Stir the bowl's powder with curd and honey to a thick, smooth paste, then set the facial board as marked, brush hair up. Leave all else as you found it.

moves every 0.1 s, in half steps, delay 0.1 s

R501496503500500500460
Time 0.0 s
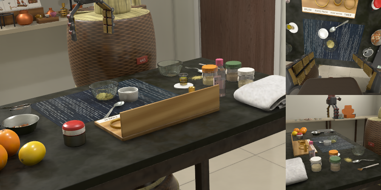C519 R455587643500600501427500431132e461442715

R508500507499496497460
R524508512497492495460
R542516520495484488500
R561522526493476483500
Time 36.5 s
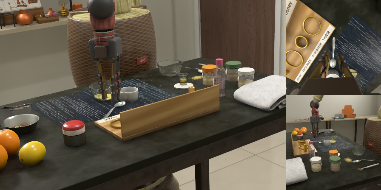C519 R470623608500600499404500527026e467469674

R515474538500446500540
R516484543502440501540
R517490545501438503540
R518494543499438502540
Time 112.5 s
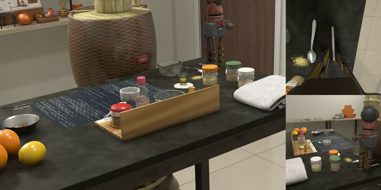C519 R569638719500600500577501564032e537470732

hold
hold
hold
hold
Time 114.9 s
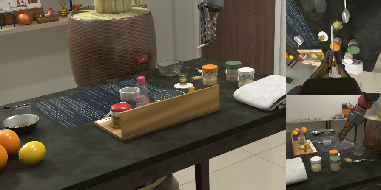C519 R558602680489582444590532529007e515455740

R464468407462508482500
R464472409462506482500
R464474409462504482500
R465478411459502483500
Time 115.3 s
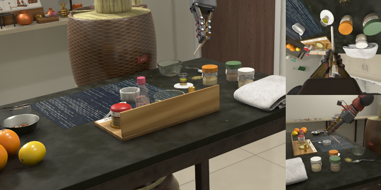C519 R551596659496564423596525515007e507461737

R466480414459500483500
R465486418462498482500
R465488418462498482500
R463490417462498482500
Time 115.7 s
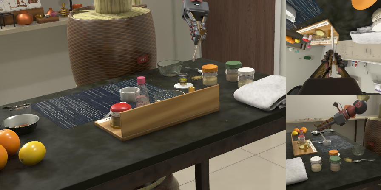C519 R545592641503542409598516511007e504471731

R463492417461498484500
R463494417462498482500
R464498421462498482500
R468508435467498485500e510578430
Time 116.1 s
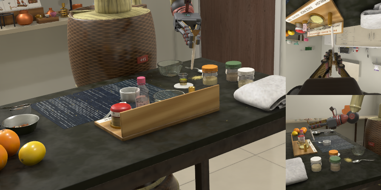C519 R540592627508519402599507509007e504482723

R474518450474498490500
R484530470483500493500
R489536488
R494526500
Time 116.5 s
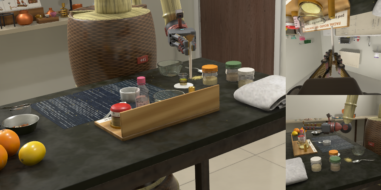C519 R535595615510501401600500510007e505496712

hold
R497498501
hold
hold
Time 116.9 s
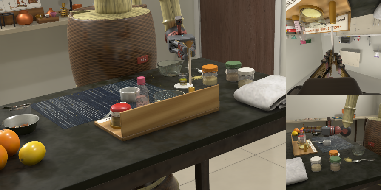C519 R535599615510500400600500510007e506500710

R501502496
R504508495
R504512495
R501514498
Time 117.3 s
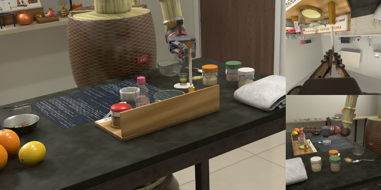C519 R535600615510500400600500510007e507501709

R497516501
R497522503
R497530501
R500536500
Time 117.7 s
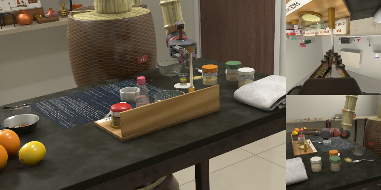C519 R535604615510500400600500510007e508504708

R498538499
R497534501
R497526501501498498500
R497518501
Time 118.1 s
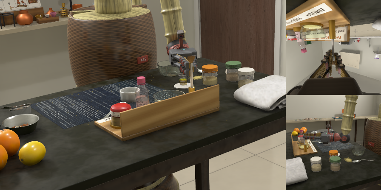C519 R536612614510500400600500510007e510511706

R497508501
hold
hold
hold
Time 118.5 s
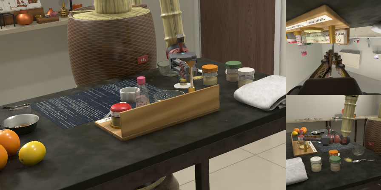C519 R536615614510500401599499510007e510514705

R497498501500500500523
hold
hold
hold
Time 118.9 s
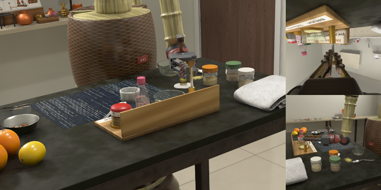C519 R535615614510500401599499510009e510514705

hold
hold
hold
hold
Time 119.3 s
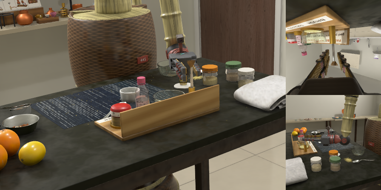C519 R535615614510500401599499510030e510514705

R498494512
R496492532
R494486553
R493480561
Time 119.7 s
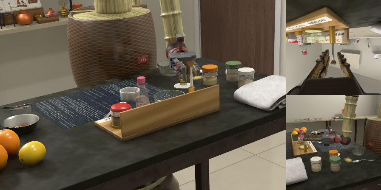C519 R535615617510500401599499510030e510513706

R493466561498500499540
R493448561498502499540
R493432563500502500540
R492420565500500500540
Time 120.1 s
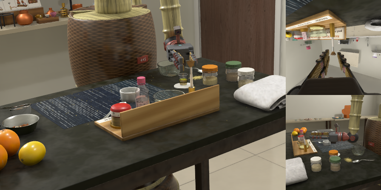C519 R534609630510500401599499510030e511506714

R491420560498500499540
R491428554498500499540
R494442544498500499540
R496454532498500499540
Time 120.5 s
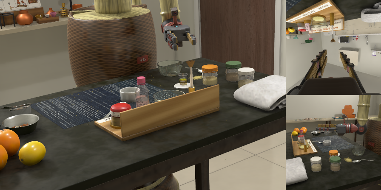C519 R533594642510500401599499510053e509491724

R496470520498502499540
R498484508500502500540
R497494501500500500540
R498496499498500499540
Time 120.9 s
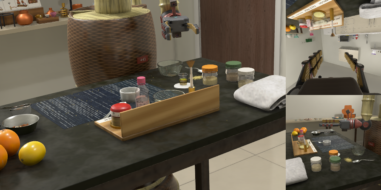C519 R532588647510500401599500510093e507485729

R496498501498500499534
Re535494475
Re533492475
Re525494481
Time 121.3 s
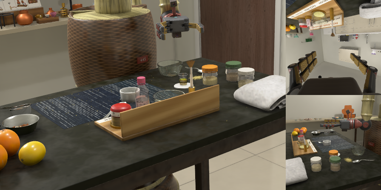C519 R532588647510500401599499510124e508485728

hold
Re511500491
hold
hold
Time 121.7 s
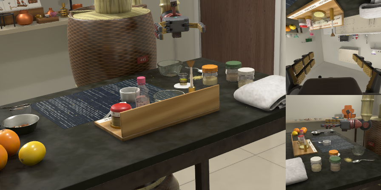C519 R532588647510500401599500510132e511485726

R498498499
hold
hold
hold
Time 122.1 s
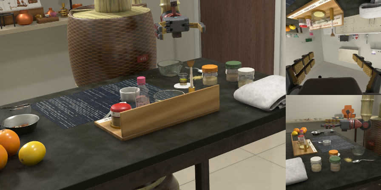C519 R532588647510500401599499510132e511485726

hold
hold
hold
hold
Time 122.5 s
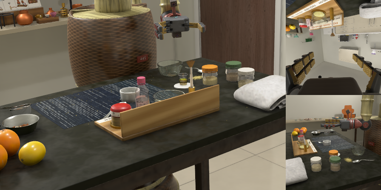C519 R532588647510500401599499510132e511485726

hold
hold
hold
hold
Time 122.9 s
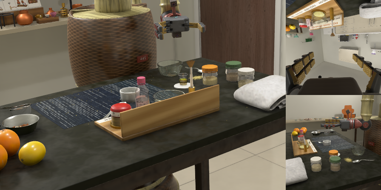C519 R532588647510500401599499510132e511485726

hold
hold
hold
hold
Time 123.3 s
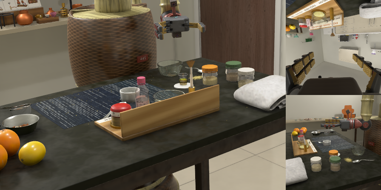C519 R532588647510500401599499510132e511485726

done
